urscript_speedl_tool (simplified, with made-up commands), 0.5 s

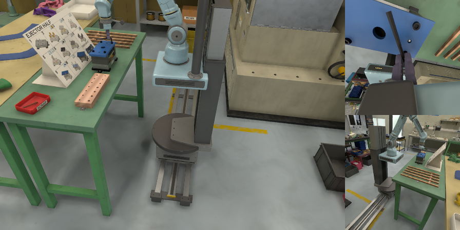R -357 621 1483, 2 100 0, -36 1 93, 5. Base. Camera 1597, 3 63 78, 100 -4 0

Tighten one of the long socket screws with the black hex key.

speedl(in_tool([-0.001, 0.005, 0.000, 0.00, 0.01, 0.31]), a=5)
rq_move(255)
set_base([0.000, 0.000, 0.000])
